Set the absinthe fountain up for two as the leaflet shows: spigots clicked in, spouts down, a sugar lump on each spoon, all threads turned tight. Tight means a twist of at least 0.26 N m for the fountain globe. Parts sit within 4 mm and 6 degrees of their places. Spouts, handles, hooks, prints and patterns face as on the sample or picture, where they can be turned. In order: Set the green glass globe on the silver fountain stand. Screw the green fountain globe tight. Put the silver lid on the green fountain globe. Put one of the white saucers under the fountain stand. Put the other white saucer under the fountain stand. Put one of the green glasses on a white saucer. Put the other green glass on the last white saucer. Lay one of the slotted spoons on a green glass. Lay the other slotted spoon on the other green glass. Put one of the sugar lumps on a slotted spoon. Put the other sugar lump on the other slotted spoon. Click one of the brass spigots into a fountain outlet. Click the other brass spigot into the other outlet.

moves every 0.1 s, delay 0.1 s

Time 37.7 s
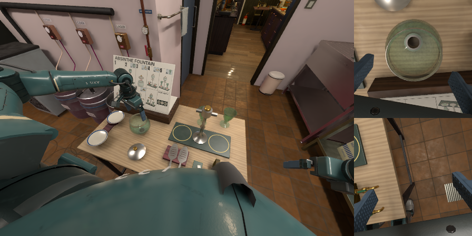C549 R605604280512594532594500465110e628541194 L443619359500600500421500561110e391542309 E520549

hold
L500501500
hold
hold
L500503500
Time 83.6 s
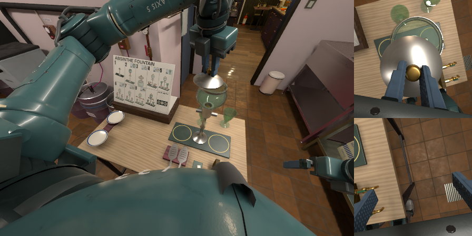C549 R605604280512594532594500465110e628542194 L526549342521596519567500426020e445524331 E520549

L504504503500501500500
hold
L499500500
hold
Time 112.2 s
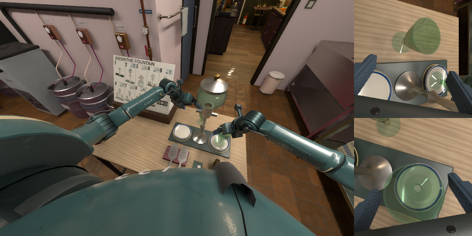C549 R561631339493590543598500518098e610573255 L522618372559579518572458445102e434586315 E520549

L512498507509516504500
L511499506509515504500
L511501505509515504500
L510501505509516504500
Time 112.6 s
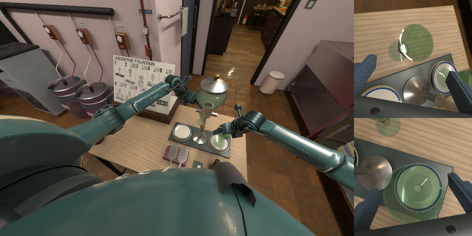C549 R561631339493590543598500518098e610573255 L527617375558580514558471424102e440582319 E520549

L509502505509516505500
L509503504509516505500
L509503504509516505500
L509504504508514504500
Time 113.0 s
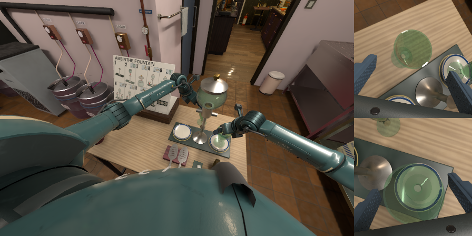C549 R561631339493590543598500518098e610573255 L531618377556582512542484410102e444579321 E520549

L508506503507512504500
L507506503506510503500
L506506503504508502500
L505505502503505502500
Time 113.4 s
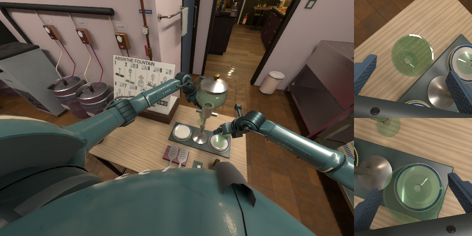C549 R561631339493590543598500518098e610573255 L535621379553584510523497403102e451577322 E520549

L503504501502503501500
L502502500
hold
L500500500
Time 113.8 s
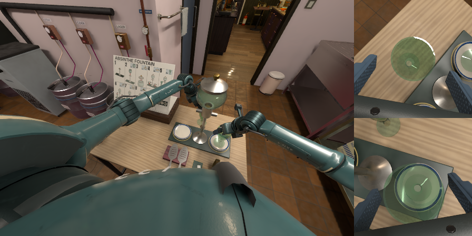C549 R561631339493590543598500518098e610573255 L536622379552585510519500402102e453576322 E520549

hold
L500501500
R500497498 L502504500
R501493497 L505508501
R501488495 L509515501
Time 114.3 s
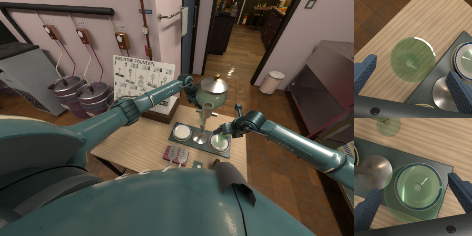C549 R561630338493590543598500518098e611572255 L537624379552585509519499402102e454577322 E520549

R500485492 L512520502
R495482487498502501500 L512520502
R490480482496505501500 L511517502
R482483477495508501500 L507512501
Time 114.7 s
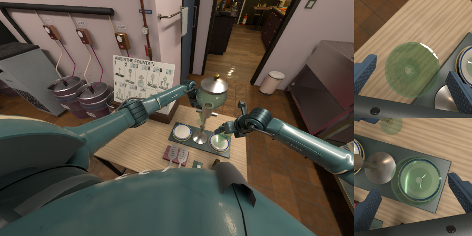C549 R560623334493591542599501515098e612570254 L542631380552585509519499402102e460577321 E520549

R474489473494511501460 L504506501500500500472
R466497471493512501460e487505514 L502502501
R461503470493513501460e481509517
R458509470495512500460e476515517
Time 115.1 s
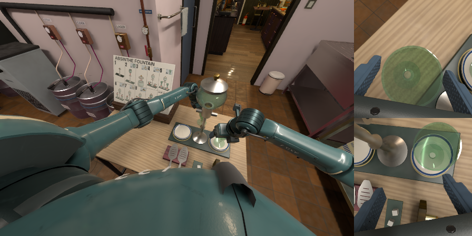C549 R548619322498594534600503499079e610571257 L543634381553585509519499402086e465576320 E520549

R457515471496511500460
R457518473498510499464
R458521475499509499500
R458523477500507499500 L499497500
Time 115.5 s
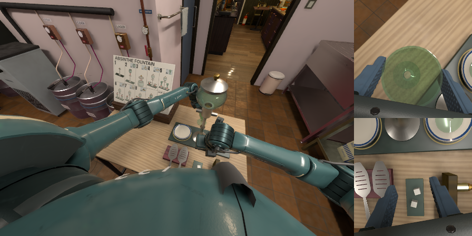C549 R529626310504595530598501482043e598579264 L543634381553585509519499402077e465577320 E520549

R458526478501507499500e465511515 L499494500
R460528480501506498500e465500520 L496489499
R463528484501505498500e464499518 L490485498500501500500
R468526487502504499500e467502512 L482483495
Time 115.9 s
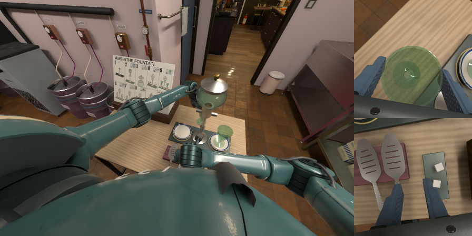C549 R509639300510594531596499472030e578585272 L541630380552585509518499402077e460577321 E520549

R475523490501503500500e473506504 L476482492500501500500
R484517495501502500500e482508499 L469482487
R491512497e490506498 L465483482500501500500
R496506499 L462488477
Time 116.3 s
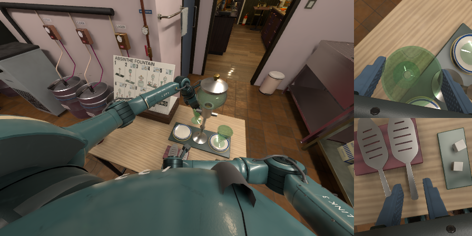C549 R501647298512594533595499468030e569587273 L528622374552585509517500401077e442579321 E520549

L461493473e452509487
L465498472
L472501475500499500500
L479503479
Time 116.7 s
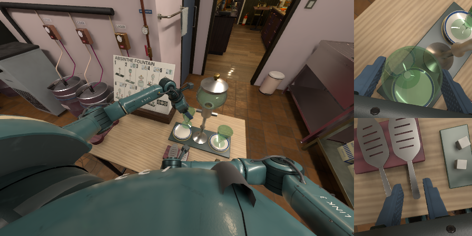C549 R501647298512594533595499469030e569587273 L515620364552585509517500401077e427581316 E520549

L485505483499499500500
L491505489
L495505494
hold
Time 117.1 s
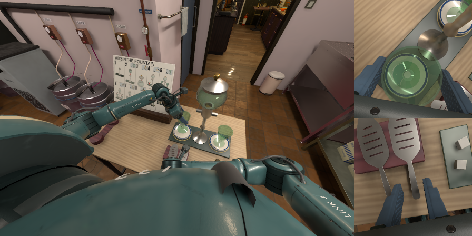C549 R501647298512594533595499469030e569587273 L509623358552585509518500402077e417582312 E520549

L500501499
hold
hold
R500503501500501500500 L500502500
R501508503 L500504500
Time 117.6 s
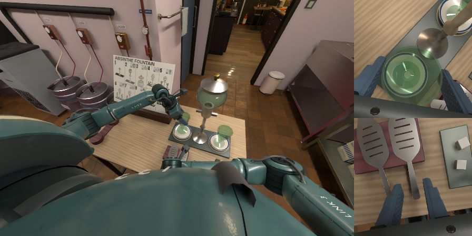C549 R501648298512594533595499468030e569587273 L508624358552585509518500402077e417583311 E520549

R501513505 L500508500
R501517506 L500511500
R501517506 L500511500
R501516506 L500509500
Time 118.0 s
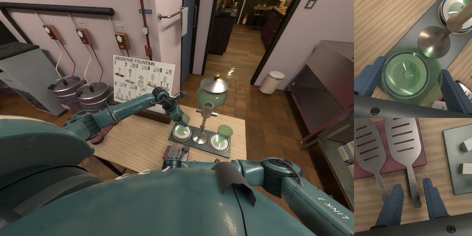C549 R501655300512594533595499468030e568589271 L508628358552585509518500402077e418584311 E520549

R501511504 L501505500
R501506502 L500502500
L500500500
hold
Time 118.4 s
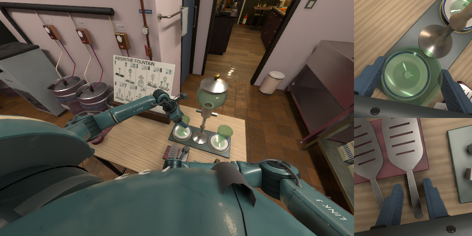C549 R502658302512594533595499468030e568590271 L509630358552585509518500402077e418585310 E520549

R500500500500500500478 L500501500500500500521
hold
hold
hold
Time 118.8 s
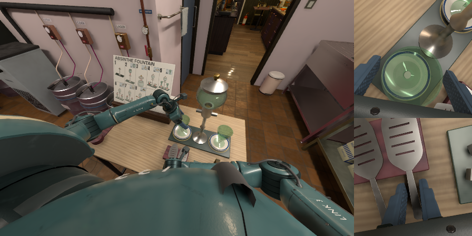C549 R502658302512594533595499468011e568590271 L509630358552585509518500402098e418585310 E520549

hold
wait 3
R500497500 L498497500
R501493500 L496494499
R504488501 L494490499
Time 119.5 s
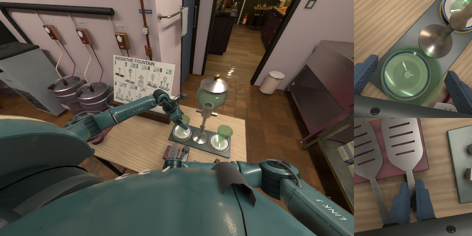C549 R502658302512594533595499468010e568590271 L508629358552585509518500402098e418585310 E520549

R507482501 L492487498500499500500
R512476502500501500500 L489484496499497501500
R518471504 L487483493498495501500
R525467506500501500500 L486484490496492502500
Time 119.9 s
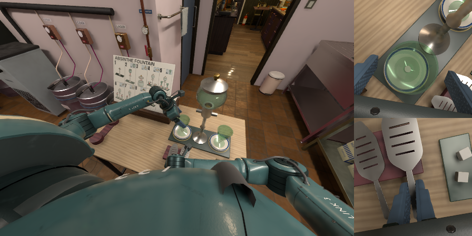C549 R506648302512594532594499467010e574585273 L504623356551586510521499402098e412581310 E520549

R531465509501501500500 L487488487495490504500
R536466512501501500500 L489493483495487505500
R540468513500501500500 L490498480494485505460
R542471515500501500500e536474494 L492502477494484505460
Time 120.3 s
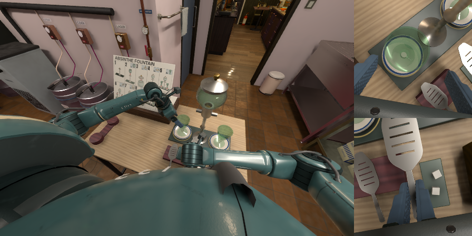C549 R518635306512594533594500466010e585579272 L499619351545589512536495407098e409580309 E520549

R543475517 L493505476495483505460
R544480518 L494507474495482506500
R543486519 L494507473495482506500
R539492517 L494509472495483506500
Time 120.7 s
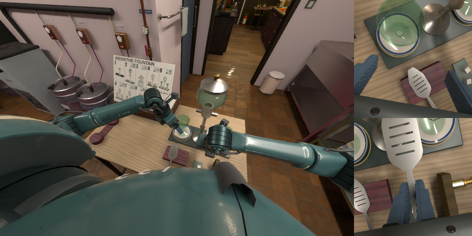C549 R537624313512594533594500465010e601569268 L496620340534593515559492420098e407581306 E520549

R534498515 L494511471496483505460
R526502513500499499500 L494514470496483505460
R520505510 L493517469496482505460
R512507505 L493520468496482506500
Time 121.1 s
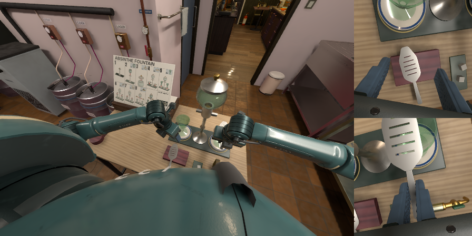C549 R552622319512594533594500466010e609564262 L493625327522596517578493438061e408586303 E520549

R506507502 L494523468496482506500
R502504501 L495525469496483505500
R501501501500500500500 L495527471497485504500
L495525476498487504500
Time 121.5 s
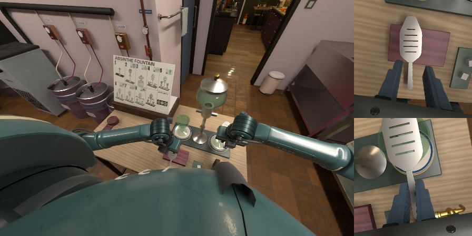C549 R555625321512594533594499466010e610565260 L490635314509598516592497462030e411593297 E520549

L496522481498490503500
L499516488498494502500
L499511493499496501500
L499506497
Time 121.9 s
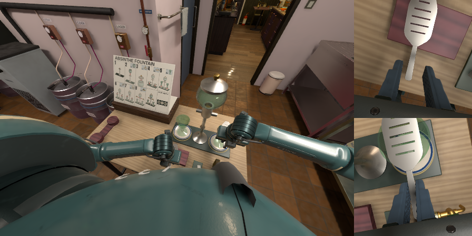C549 R556625321512594532594499466010e610565260 L489646305502599514597501477030e413599291 E520549

L500502499
hold
hold
R500502500 L500503501
R500505500500499500500 L500508501
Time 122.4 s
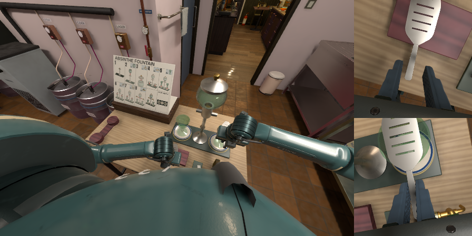C549 R556625321512594532594499466010e610565260 L488647304502599514598501478030e413599291 E520549

R500508500 L500514501
R500508500 L501517502
R499506500 L501518503
R500503500500500500516 L500517503
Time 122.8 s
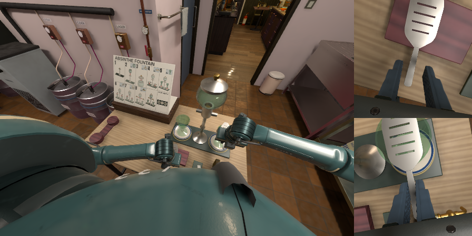C549 R556628321512594532594499467010e610566260 L489653305502599514598501478030e413600289 E520549

L500512501
R500501500 L500507500
hold
R500500500
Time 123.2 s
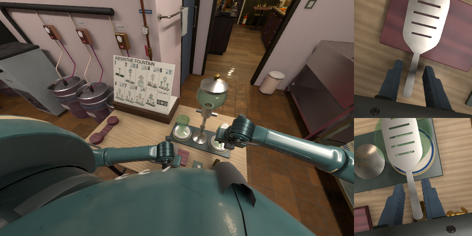C549 R555629321512594532594499467026e610566260 L489658306502599514598501478030e413600289 E520549

L500500500500500500477
hold
hold
hold
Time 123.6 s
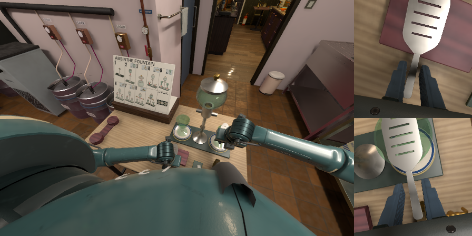C549 R555629321512594532594499467026e610566260 L489658306502599514598501478011e413600289 E520549

hold
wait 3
R500498499 L500497501
R499495498 L500492501
R498491497 L500485500500501500500
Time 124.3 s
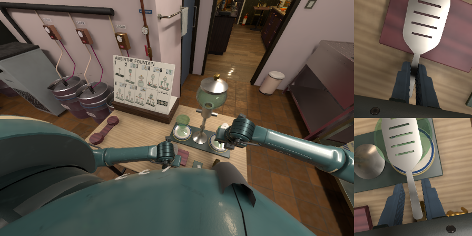C549 R556628321512594532594499467026e610566260 L489657306502599514598501478010e413600289 E520549

R497488495 L499479501
R492486490499502499500 L499470503500502500500
R485486486498505498500 L500462505500503500500
R476490481498507497500e484500517 L501457510500504500500e502482527
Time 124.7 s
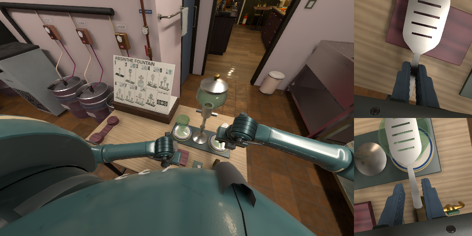C549 R553623317514594531594498465026e609565262 L488646307503599514597501476010e413597293 E520549

R469496476498509497510 L502456515500505500500e503472538
R464505472500510496500 L504458523500505500500e506474534
R462514471502510496500e465515521 L507463530500504500500e509476529
R463521471504508497500e465506522 L511472536500503501500e512477528
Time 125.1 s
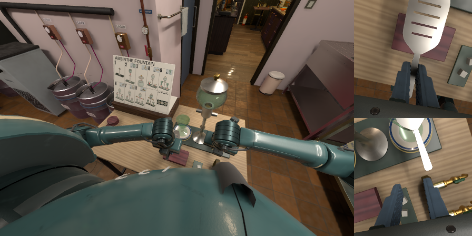C549 R541621308521594528589494454036e600568269 L490629313504599514595501470010e414589304 E520549

R466527473505506499500e465499523 L514482540500502500500
R471534475506504500500e465498520 L516492540
R475538477506503500500e467506513 L515500536
R481536482505502500500e473516503 L513506529
